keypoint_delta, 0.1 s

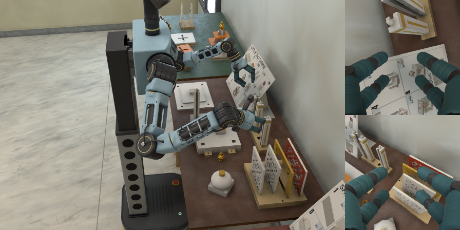R 291 831 1014, 62 57 54, 65 0 -76, 38, tips 19 -27 131, 19 27 131, -19 27 131, -19 -27 131. L 370 978 1523, 49 81 -33, -81 56 17, 37, tips 19 26 131, 19 -27 131, -19 -27 131, -19 26 131. Base. Camera 1198, -2 62 79, 100 3 0

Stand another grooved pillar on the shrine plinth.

R500500500503500497497500504i500500500m500499500r500500500 L526507497456500472474511477t500500500i500499500m500499500r500501500 B500500500
